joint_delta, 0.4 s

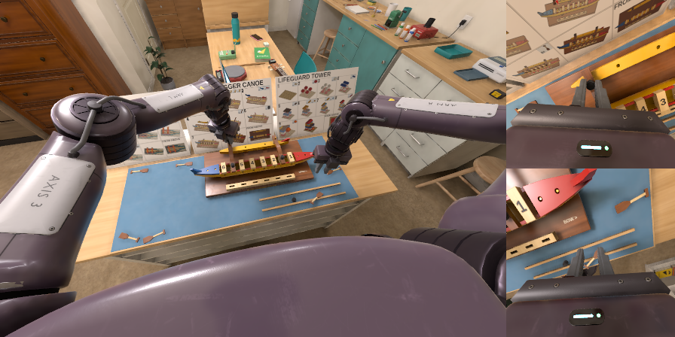R joints 108 69 -127 109 -69 0 -36, 416 -351 127, 0 0 -100, -27 -96 0, 24. L joints 92 -4 -118 46 -58 15 -64, 644 -15 127, 18 -10 -98, -51 -86 0, 15. Torso joints 786. Base. Camera 126 -17 684, 53 -11 -84, -20 -98 0

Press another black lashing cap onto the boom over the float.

L496502499501503497500485 B500500500
